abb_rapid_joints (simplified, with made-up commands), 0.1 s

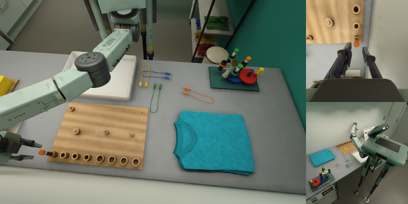R joints 19 107 95 47 74 98 43, 717 -454 158, 0 -1 -100, 95 -32 0, 30. Torso joints 618. Base. Camera 884 -15 720, -43 10 -90, 22 98 0
MoveAbsJ [18.6,107.4,94.9,46.9,73.7,98.1,42.5], v10, fine, tool0;
g_MoveTo 30.5;
Set_torso [617.9];
Set_base [0.0,0.0,0.0];

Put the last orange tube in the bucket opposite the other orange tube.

MoveAbsJ [17.8,106.0,95.4,48.8,74.3,96.5,41.7], v150, fine, tool0;
Set_base [0.0,0.2,0.0];
